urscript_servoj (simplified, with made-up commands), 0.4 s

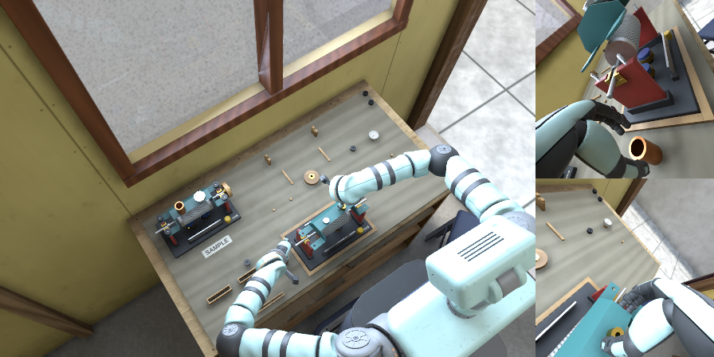R joints 65 28 -70 95 120 -141 -138, 412 -71 199, 0 28 -96, -1 -96 -28, 40, tips 14 12 104, 20 64 105, 6 65 105. L joints 49 56 -84 99 57 -28 26, 415 167 73, 0 0 -100, -62 79 0, 47, tips 13 -10 104, 20 -69 105, 5 -69 105. Torso joints 387. Base. Camera 45 435 1609, 37 -22 -90, -55 -83 -3
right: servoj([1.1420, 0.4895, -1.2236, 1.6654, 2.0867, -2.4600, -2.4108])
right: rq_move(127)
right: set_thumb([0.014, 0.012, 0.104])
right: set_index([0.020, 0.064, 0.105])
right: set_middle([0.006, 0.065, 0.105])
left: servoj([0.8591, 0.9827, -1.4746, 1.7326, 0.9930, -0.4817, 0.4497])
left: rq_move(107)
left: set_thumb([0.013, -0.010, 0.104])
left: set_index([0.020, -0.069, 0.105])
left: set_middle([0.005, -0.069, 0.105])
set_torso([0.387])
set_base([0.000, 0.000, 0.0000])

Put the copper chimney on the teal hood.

right: servoj([1.1310, 0.4890, -1.2186, 1.6708, 2.0698, -2.4551, -2.4125])
right: rq_move(174)
right: set_thumb([0.013, 0.025, 0.102])
right: set_index([0.019, 0.058, 0.104])
right: set_middle([0.005, 0.057, 0.103])
left: servoj([0.8584, 0.9827, -1.4740, 1.7333, 0.9917, -0.4824, 0.4506])
left: rq_move(106)
left: set_thumb([0.013, -0.009, 0.104])
set_base([0.000, 0.000, -0.0005])
